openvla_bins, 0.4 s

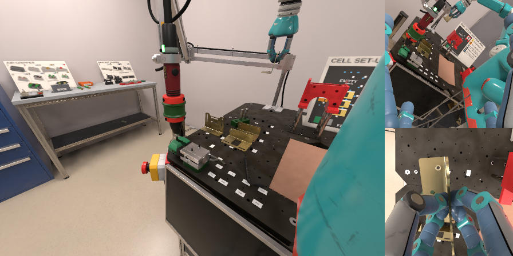R 318 -264 490, 13 74 65, 20 63 -75, 0, tips 0 -5 121, 7 0 122, 0 8 121, -5 0 123. L -343 -51 -31, 70 -34 63, 0 -88 -47, 126, tips 0 73 123, 73 0 123, 0 -73 123, -73 0 123. Base. Head -46 28. Camera 1116, 0 -89 -46

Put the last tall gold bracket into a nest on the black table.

95 152 139 121 75 100 0 128 128 128 128 128 128 127 128 128 128 128 128 128 128 128 128 128 128 255 128 128 128 128 128 128 128 128 128 128 128 128 128 128 128 128 128
